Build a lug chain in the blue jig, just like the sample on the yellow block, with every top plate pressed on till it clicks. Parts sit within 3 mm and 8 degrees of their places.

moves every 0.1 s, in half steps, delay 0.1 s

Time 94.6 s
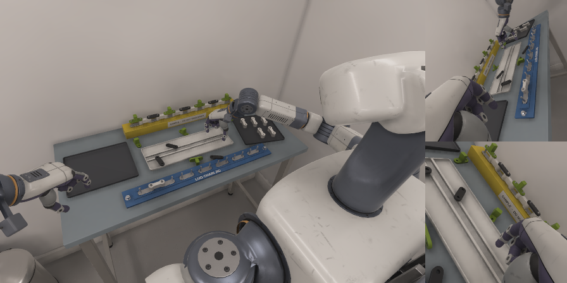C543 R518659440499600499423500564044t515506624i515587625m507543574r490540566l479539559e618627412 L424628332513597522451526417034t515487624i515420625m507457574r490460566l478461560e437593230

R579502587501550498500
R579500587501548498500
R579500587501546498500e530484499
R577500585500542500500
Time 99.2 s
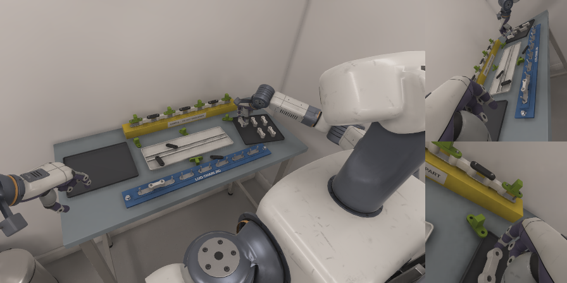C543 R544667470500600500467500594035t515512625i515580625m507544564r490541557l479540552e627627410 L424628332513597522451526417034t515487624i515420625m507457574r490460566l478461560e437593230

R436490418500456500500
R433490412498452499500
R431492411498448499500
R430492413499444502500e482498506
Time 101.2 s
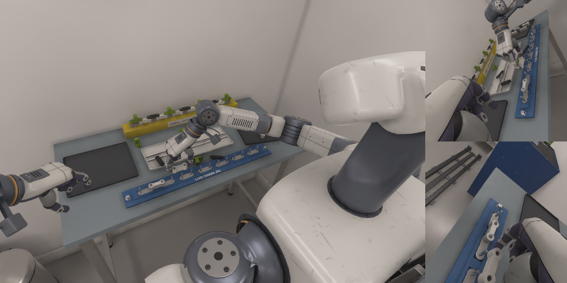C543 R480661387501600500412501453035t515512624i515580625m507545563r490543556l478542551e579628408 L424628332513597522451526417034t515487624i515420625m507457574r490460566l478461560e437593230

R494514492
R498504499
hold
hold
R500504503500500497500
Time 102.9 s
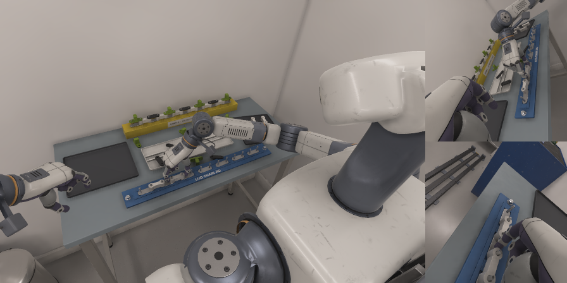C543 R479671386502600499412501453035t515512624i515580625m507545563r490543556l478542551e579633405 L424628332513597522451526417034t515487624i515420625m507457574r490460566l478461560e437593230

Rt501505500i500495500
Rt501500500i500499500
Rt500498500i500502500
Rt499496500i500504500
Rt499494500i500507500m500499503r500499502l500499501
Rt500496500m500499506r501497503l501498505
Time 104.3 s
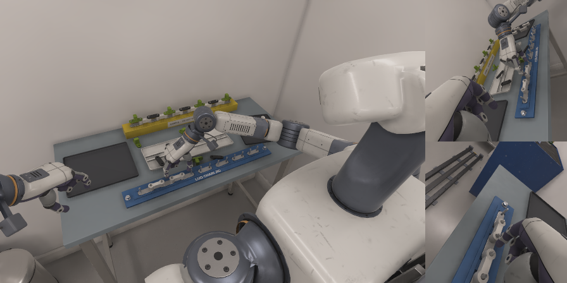C543 R481663388502600499410501457044t515506624i515587625m507543574r490540564l478539559e583629408 L424628332513597522451526417034t515487624i515420625m507457574r490460566l478461560e437593230

R581482565500540500500r500500502e596488526
R589492572500544500500
R592498574501548498500
R592502571501550498500
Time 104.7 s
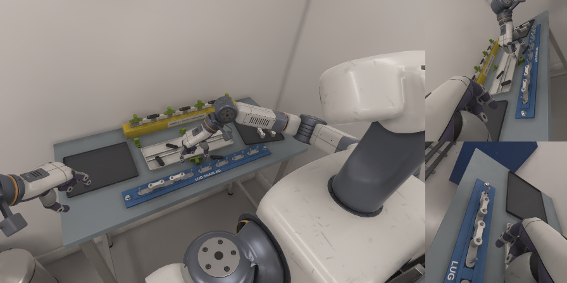C543 R500659403501600499401501489044t515506624i515587625m507544574r490540566l478539559e603628412 L424628332513597522451526417034t515487624i515420625m507457574r490460566l478461560e437593230

R589500572501552498500
R589500572500554500500
R589500572500554500500
R592502574501556498500
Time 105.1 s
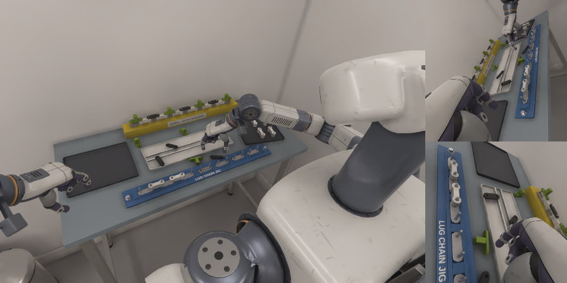C543 R516659416500600499403501522044t515506624i515587625m507544574r490540566l478539559e623627411 L424628332513597522451526417034t515487624i515420625m507457574r490460566l478461560e437593230

R592500574501556498500
R590500570501556498500
R590500573501556498500
R590502573501554498500e559480482
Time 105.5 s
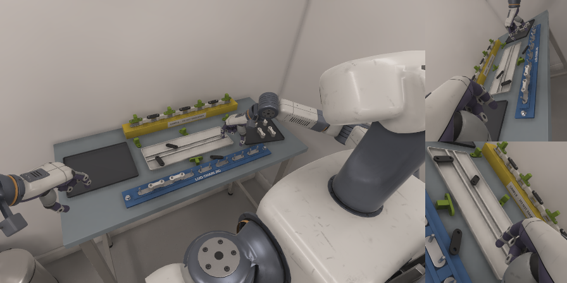C543 R535659431500600499419501559044t515506624i515587625m507544574r490540566l478539559e638625407 L424628332513597522451526417034t515487624i515420625m507457574r490460566l478461560e437593230

R589500572502550501500e554476482
R592500571500550500500
R587500570501546498500
R584504568501542498500
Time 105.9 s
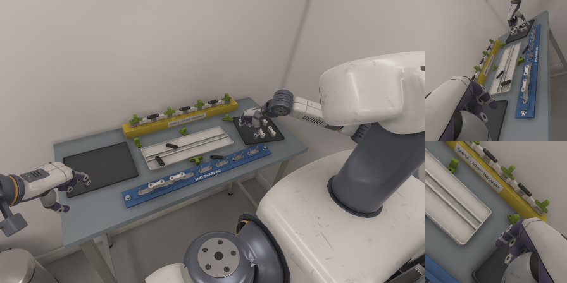C543 R554659446500600499445501584044t515506624i515587625m507544574r490540566l478539559e648620403 L424628332513597522451526417034t515487624i515420625m507457574r490460566l478461560e437593230

R575508560501536498500
R563516550500530500500
R543522536500520500500
R523528519501510498500
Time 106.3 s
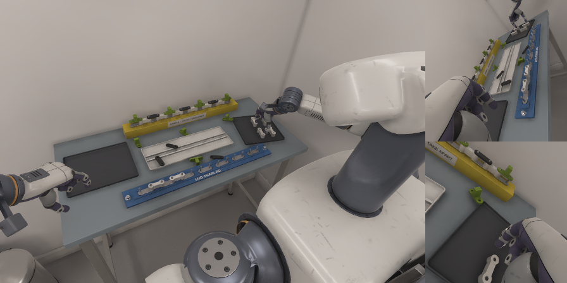C543 R568661458500600499467501594044t515506624i515587625m507544574r490540566l478539559e653619400 L424628332513597522451526417034t515487624i515420625m507457574r490460566l478461560e437593230

R509524508501504498500
R502514501
hold
hold
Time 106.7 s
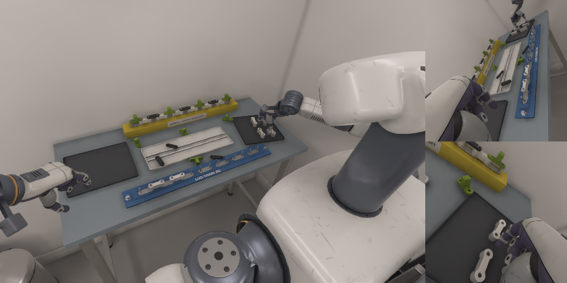C543 R570665459500600500470500595044t515506624i515587625m507544574r490540566l478539559e653620400 L424628332513597522451526417034t515487624i515420625m507457574r490460566l478461560e437593230

hold
R498510506
R495520512
R497528510
R499530504
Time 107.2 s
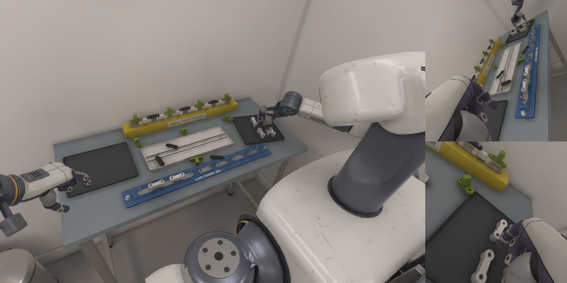C543 R569668461500600500470500595044t515506624i515587625m507544574r490540566l478539559e652622400 L424628332513597522451526417034t515487624i515420625m507457574r490460566l478461560e437593230

R500526500
R500520500
R500512500
hold
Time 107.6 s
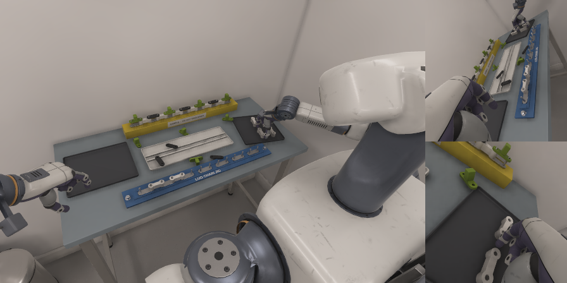C543 R569673461500600500470500595044t515506624i515587625m507544574r490540566l478539559e652623400 L424628332513597522451526417034t515487624i515420625m507457574r490460566l478461560e437593230

hold
hold
Rt500504500i500495500
hold
Rt500504500
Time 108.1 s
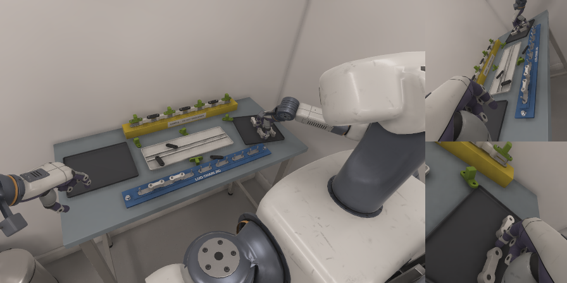C543 R569673461500600500470500595040t515508624i515584625m507544574r490540566l478539559e652623400 L424628332513597522451526417034t515487624i515420625m507457574r490460566l478461560e437593230

Rt500504500i500495500
Rt500504500i500495500
Ri500495500
Ri500497500
Rt501507500i501493500m500500498r500500498l501500498
Rt501508499i501492499m500500497r500500497
Rt500510499i501491499m500500497l501501497
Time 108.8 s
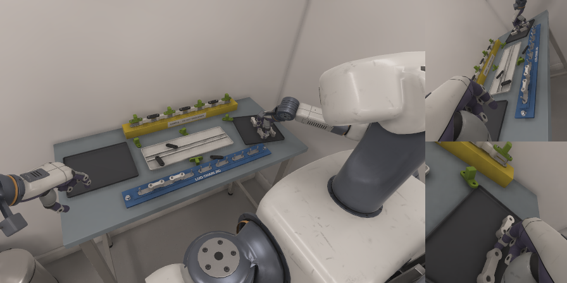C543 R569673461500600500470500595036t515511625i515580626m507544573r490540565l479539558e652623400 L424628332513597522451526417034t515487624i515420625m507457574r490460566l478461560e437593230

Rm500500497r500500497
Rm500500497r500500497l501501498
Rm500500497l500500498
R498498499m500500497r500500497l500500498
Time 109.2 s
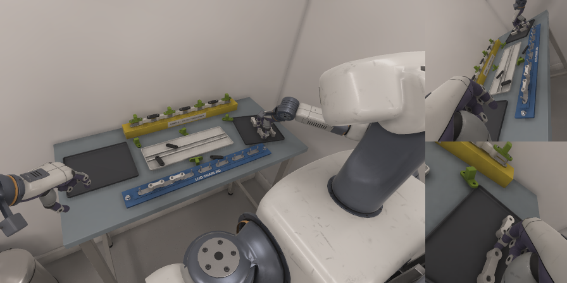C543 R569673461500600500470500595035t515512624i515580625m507544569r490540561l479540555e652623400 L424628332513597522451526417034t515487624i515420625m507457574r490460566l478461560e437593230

R495486496
R489474491m500500497r500501497l500501498
R475470479500492500500
R460474464500482500500e494492508
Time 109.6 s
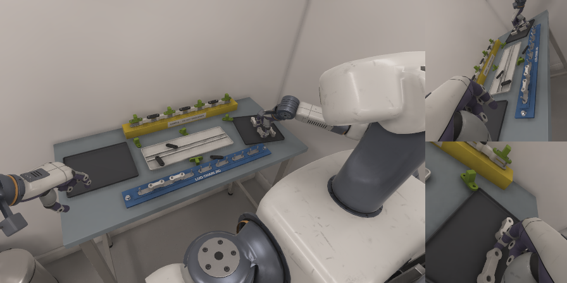C543 R567669459500600500468500595035t515512624i515580625m507544565r490541558l478541553e651623400 L424628332513597522451526417034t515487624i515420625m507457574r490460566l478461560e437593230

R443480450500468500500t501509499m500501498r500501498l500501498e489494509
R431486439500458500500
R420488430500446500500
R414490423500438500500t501509500r499502499
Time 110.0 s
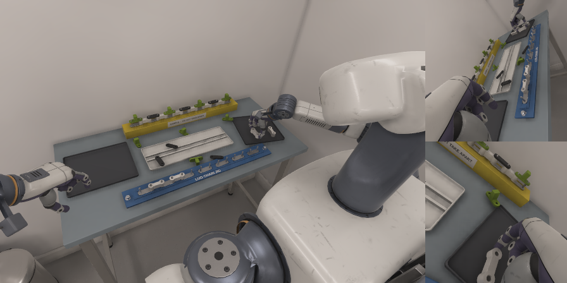C543 R556666449500600500447500585035t515512624i515580625m507545563r490542556l478542551e647623402 L424628332513597522451526417034t515487624i515420625m507457574r490460566l478461560e437593230

R414490423500434500500
R412488421499432502500
R414488423497430500500
R415490424498430499500
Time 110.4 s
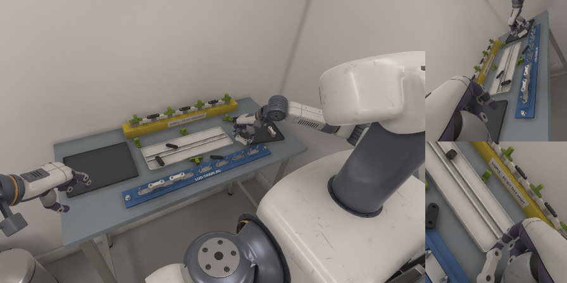C543 R538664433500600500414500551035t515512625i515580625m507545563r490543556l478542551e638625406 L424628332513597522451526417034t515487624i515420625m507457574r490460566l478461560e437593230

R412490424500430500500e429502526
R412490421499430502500
R412488421499432502500
R414488423500434500500
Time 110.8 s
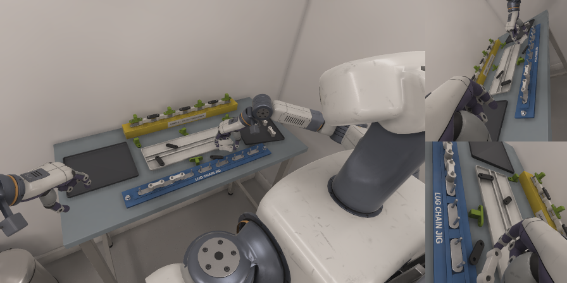C543 R520661417501600500400501503035t515512625i515580625m507545563r490543556l478542551e622626411 L424628332513597522451526417034t515487624i515420625m507457574r490460566l478461560e437593230

R415490424500438500500
R420492428499446502500
R431496439499458502500
R443502450500468500500
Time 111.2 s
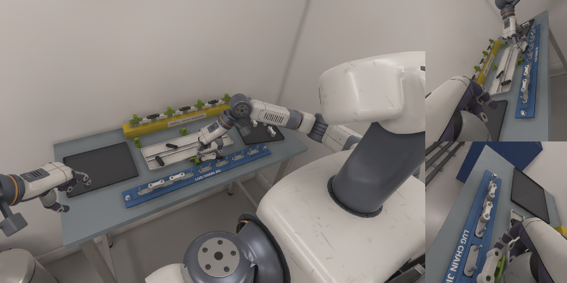C543 R503660401501600500407501463035t515512625i515580625m507545563r490543556l478542551e602627413 L424628332513597522451526417034t515487624i515420625m507457574r490460566l478461560e437593230

R461512465500480500500
R478520479
R492514494
R498506499
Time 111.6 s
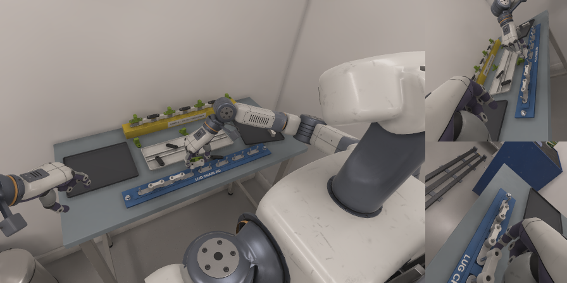C543 R496662395501600500412501452035t515512625i515580625m507545563r490543556l478542551e595629411 L424628332513597522451526417034t515487624i515420625m507457574r490460566l478461560e437593230

hold
hold
hold
R500502500498498499500
R500506503
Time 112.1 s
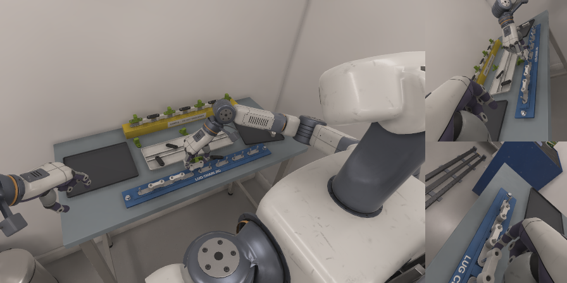C543 R496663395501600500412501452035t515512625i515580625m507545563r490543556l478542551e595629411 L424628332513597522451526417034t515487624i515420625m507457574r490460566l478461560e437593230

R500512503
R502514501
R500518500
R500520500
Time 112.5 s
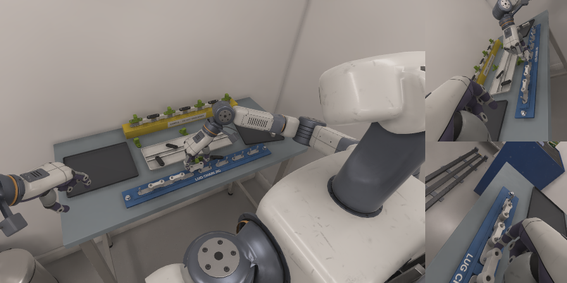C543 R496665395501600500413501451035t515512625i515580625m507545563r490543556l478542551e595630411 L424628332513597522451526417034t515487624i515420625m507457574r490460566l478461560e437593230

R500522500
R500520500
R500518500
R500516500
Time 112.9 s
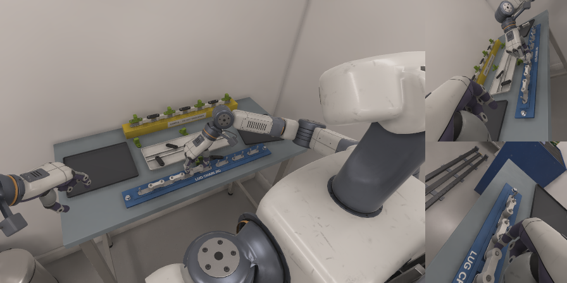C543 R496669395501600499413501451035t515512625i515580625m507545563r490543556l478542551e595632410 L424628332513597522451526417034t515487624i515420625m507457574r490460566l478461560e437593230

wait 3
Rt500505500i500495500
Rt500501500i500499500
Rt500498500i500502500
Rt500496500i500504500
Rt500494500i500507500m500499503r500499502l500499501
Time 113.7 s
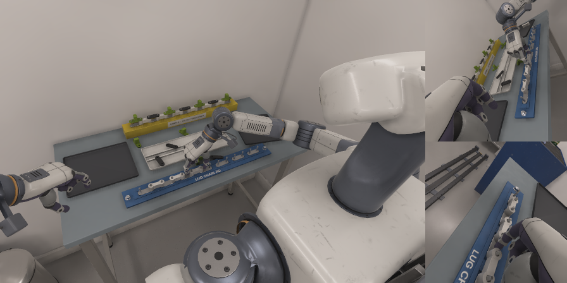C543 R496671395501600500413501451039t515509625i515582625m507545563r490543556l478542551e596632410 L424628332513597522451526417034t515487624i515420625m507457574r490460566l478461560e437593230

Rm500500506r501496504l501497503
Rt500498500m500500506r500499505l500499504
Ri500501500m500500506r500499503l501499503
R500492500t500501500m500499505r500500506l501499506
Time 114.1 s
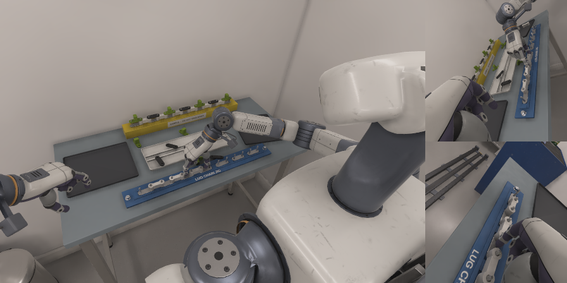C543 R496671395501600500413501451045t515505625i515587626m507544570r490541560l478540554e596632410 L424628332513597522451526417034t515487624i515420625m507457574r490460566l478461560e437593230

R500476500m500499504
R506458508500504500500r500499505e505474512
R517450520500512500500r500500502
R532456540498524499500
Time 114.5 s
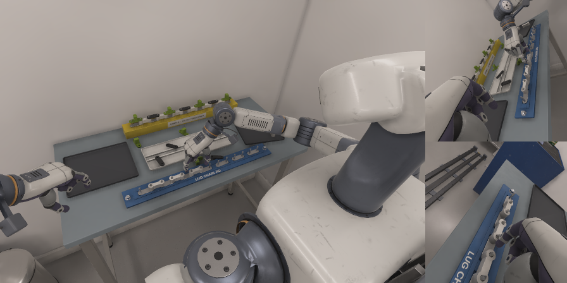C543 R497664397501600500411501455044t515506625i515587626m507543573r490540566l479539559e597628412 L424628332513597522451526417034t515487624i515420625m507457574r490460566l478461560e437593230

R550468562500536500500m500500501
R565480581500546500500
R575494588500554500500
R576498593500558500500
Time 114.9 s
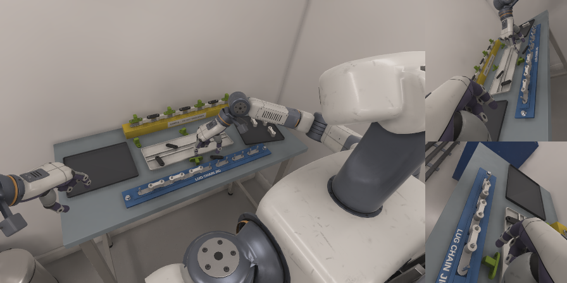C543 R509659412501600499401501484044t515506625i515587626m507543574r490540566l479539559e612626413 L424628332513597522451526417034t515487624i515420625m507457574r490460566l478461560e437593230

R574500593500560500500
R575500594501564498500
R575502591501566498500e566484490
R575500591503566500500e559482489
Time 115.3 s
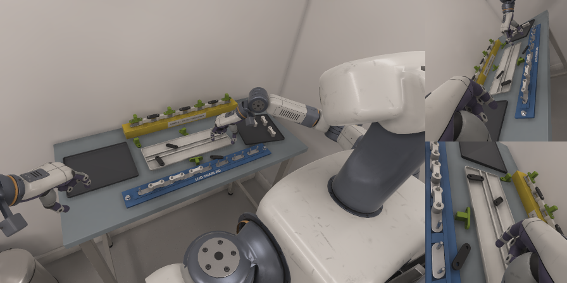C543 R525659431501600499404501528044t515506625i515587626m507543574r490540566l479539559e628624411 L424628332513597522451526417034t515487624i515420625m507457574r490460566l478461560e437593230

R575500594502566501500
R575500594500566500500
R576500593501566498500
R575500594501564498500
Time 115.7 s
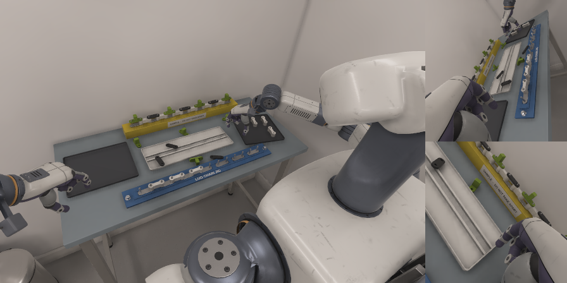C543 R540659450500600499427501569044t515506625i515587626m507543574r490540566l479539559e636621408 L424628332513597522451526417034t515487624i515420625m507457574r490460566l478461560e437593230

R574500593501562498500
R574502593501558498500
R570502587501552498500
R565508578501544498500e500492503
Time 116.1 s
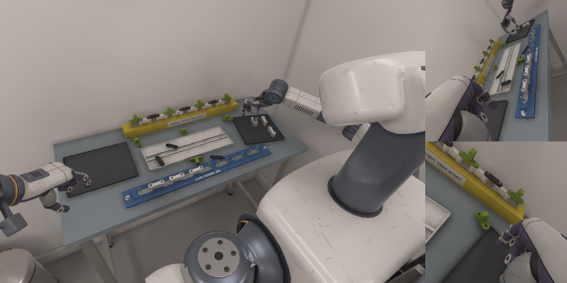C543 R555659469500600499461501592044t515506625i515587626m507543574r490540566l479539559e638621408 L424628332513597522451526417034t515487624i515420625m507457574r490460566l478461560e437593230

R554514566503536500500
R537522546503526500500
R521528525500514500500
R508526509
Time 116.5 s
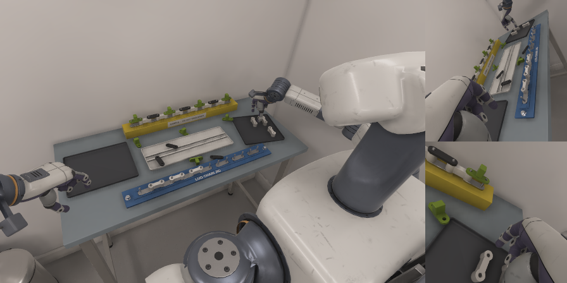C543 R564663479500600500480500598044t515506625i515587626m507543574r490540566l479539559e638621408 L424628332513597522451526417034t515487624i515420625m507457574r490460566l478461560e437593230

R500514503
hold
R500500500
hold
R500502500
R499510507
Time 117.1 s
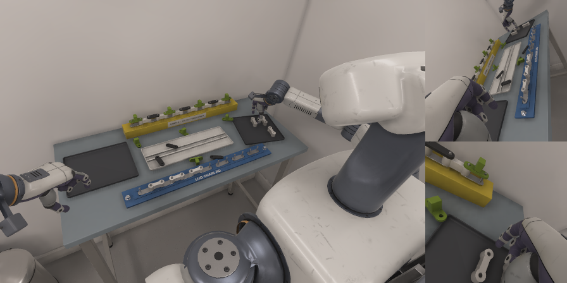C543 R564665480500600500480500598044t515506625i515587626m507543574r490540566l479539559e638622408 L424628332513597522451526417034t515487624i515420625m507457574r490460566l478461560e437593230

R497520513
R498528512
R499530504
R500526500
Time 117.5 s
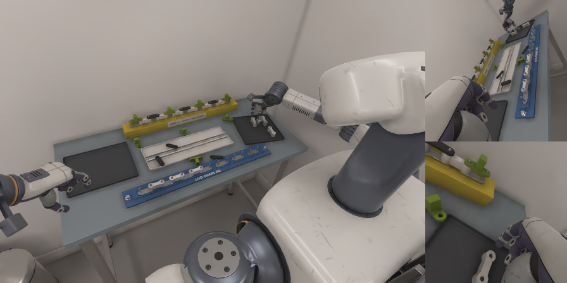C543 R564669482500600500480500598044t515506625i515587626m507543574r490540566l479539559e636623408 L424628332513597522451526417034t515487624i515420625m507457574r490460566l478461560e437593230

R500520500
R500512500
hold
hold
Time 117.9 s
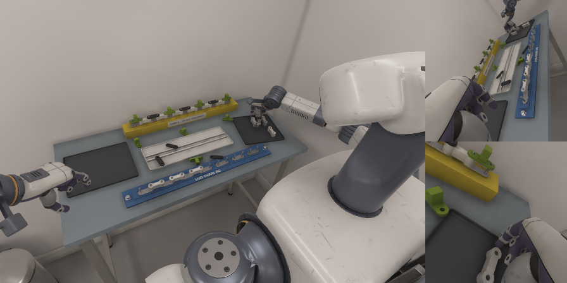C543 R564673482500600500480500598044t515506625i515587626m507543574r490540566l479539559e636625408 L424628332513597522451526417034t515487624i515420625m507457574r490460566l478461560e437593230

hold
Rt500504500i500496500
hold
Ri500496500
Rt500503500i500496500
Rt500503500i500495500
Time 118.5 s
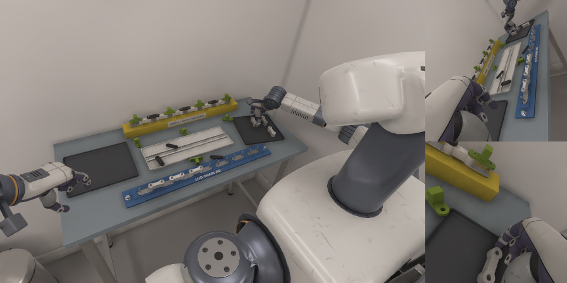C543 R564673482500600500480500598038t515510625i515583626m507543574r490540566l479539559e636625408 L424628332513597522451526417034t515487624i515420625m507457574r490460566l478461560e437593230

Rt500503500
Rt500499500i500499500
Rt500504500i500496500m500500499r500500499
Rt500508499i501492499m500500497r500500497l500500497
Rt500509499l501500497
Rt501510499i501491499m500500497r500500497
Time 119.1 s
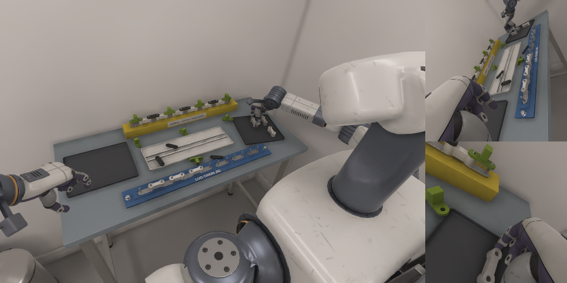C543 R564673482500600500480500598035t515511624i515580625m507543572r490540564l479539557e636625408 L424628332513597522451526417034t515487624i515420625m507457574r490460566l478461560e437593230

Rm500500497r500500497l501501497
Ri500491499m500500497
Rm500500497r500500497
Rm500500497r500500497l500500498
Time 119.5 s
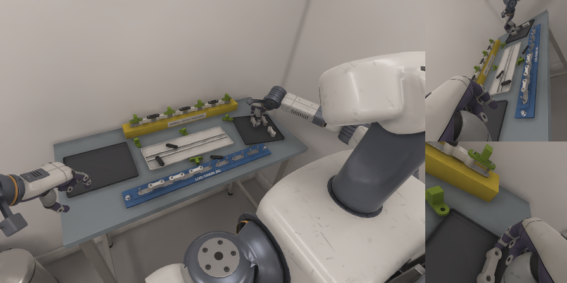C543 R564673482500600500480500598035t515512624i515580625m507543568r490540561l479540554e636625408 L424628332513597522451526417034t515487624i515420625m507457574r490460566l478461560e437593230

R500498500
R498488496t500509499m500500497r500501497l500500498
R493476489500498500500
R485472477500492500500
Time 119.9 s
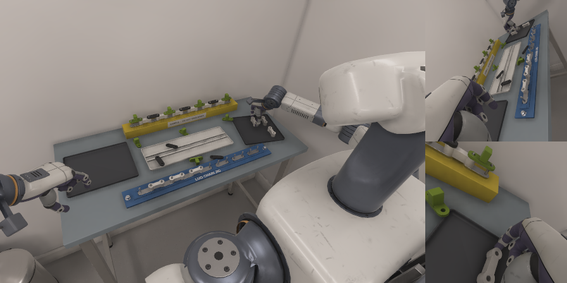C543 R563671481500600500479500598035t515512624i515580625m507543565r490541557l479540552e636624408 L424628332513597522451526417034t515487624i515420625m507457574r490460566l478461560e437593230

R477474465500484500500m500501498r499501499l500501499
R467480452500474500500
R461484441500464500500e515490497
R452488426500452500500m500501499r500502499l500501500e515490497
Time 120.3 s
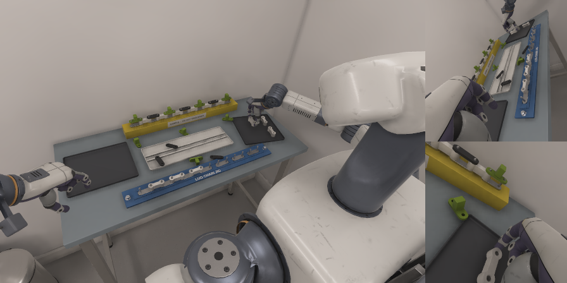C543 R557666472500600500463500593035t515512624i515580625m507544563r490542557l479541551e639623407 L424628332513597522451526417034t515487624i515420625m507457574r490460566l478461560e437593230

R446488418500444500500e513490497
R444490417500440500500e507496498
R443490416500434500500
R444492417498434499500
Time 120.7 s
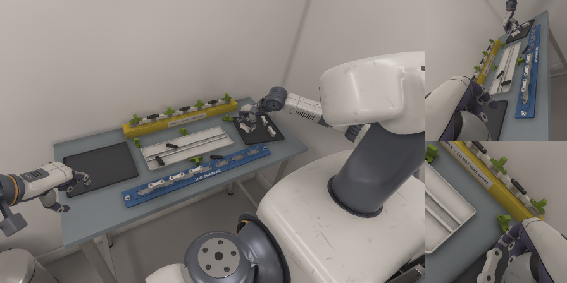C543 R546664455501600501428500570036t515512624i514580625m507545563r490543556l478541551e640621407 L424628332513597522451526417034t515487624i515420625m507457574r490460566l478461560e437593230

R446490418497434500500
R446490418499434502500
R447490419500434500500
R446490418500434500500
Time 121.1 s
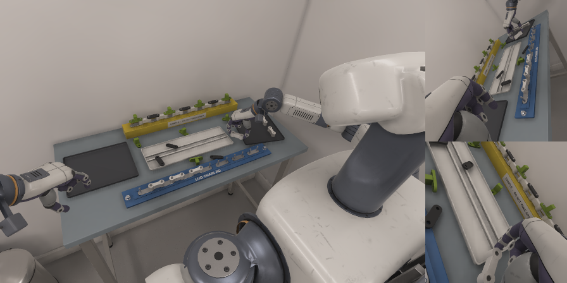C543 R535662438501600501404500529036t515512624i514580625m507545563r490543556l478541551e636622408 L424628332513597522451526417034t515487624i515420625m507457574r490460566l478461560e437593230

R444490417498434499500
R443490416498434499500
R443492416499438502500
R447492419499444502500
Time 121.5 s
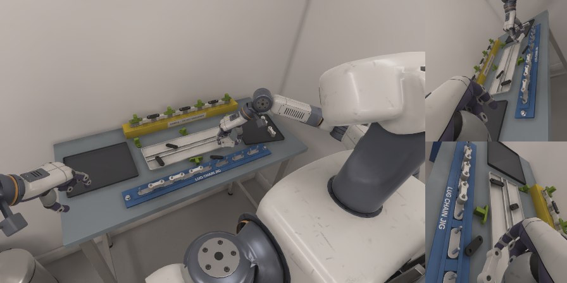C543 R523660421501600501401501484036t515512624i514580625m507545563r490543556l478541551e626624411 L424628332513597522451526417034t515487624i515420625m507457574r490460566l478461560e437593230

R452494426500450500500e441502511
R459498437498460499500
R466504448498472499500
R477512465500484500500
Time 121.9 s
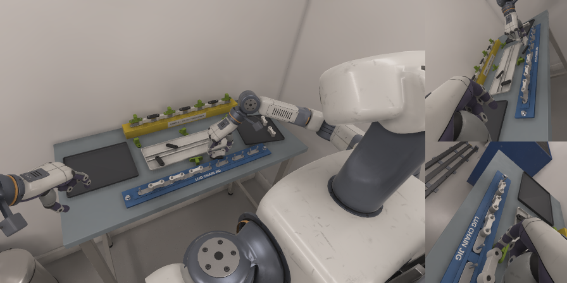C543 R514660407501600501410501456036t515512624i514580625m507545563r490543556l478541551e614625413 L424628332513597522451526417034t515487624i515420625m507457574r490460566l478461560e437593230

R487518481t499509500
R495514491
hold
hold
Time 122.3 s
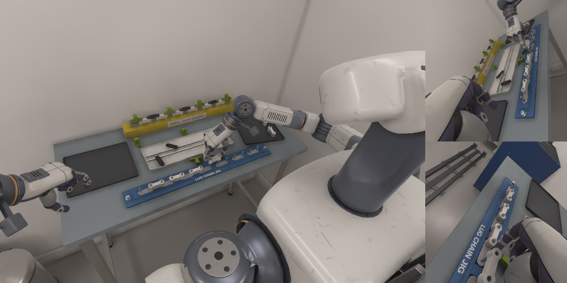C543 R513662404500600502412501453036t514512624i515580625m507545563r490543556l478541551e613626413 L424628332513597522451526417034t515487624i515420625m507457574r490460566l478461560e437593230

hold
R500504503498500499500
R500508503497502497500
R500512500497502497500
R500516500
